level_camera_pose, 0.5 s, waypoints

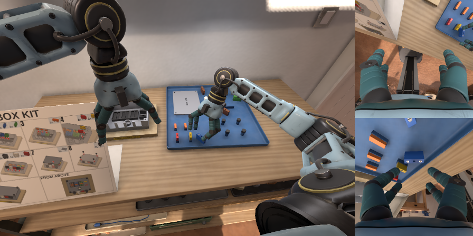R 87 469 391, -33 90 -29, 66 0 -75, 54, tips 19 -35 131, 19 35 131, -19 35 131, -19 -35 131. L -117 278 258, 0 100 0, 89 0 46, 112, tips 19 66 131, 19 -66 131, -19 -66 131, -19 66 131. Base. Head -27 45. Camera 544, 0 71 70, 100 0 0
R522617348467590471566500425054t500500500i500500500m500500500r500500500 L471570314500600500589500546112t500500500i500500500m500500500r500500500 B500500500 E500500

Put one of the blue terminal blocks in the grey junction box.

R522625347467590471566500425054
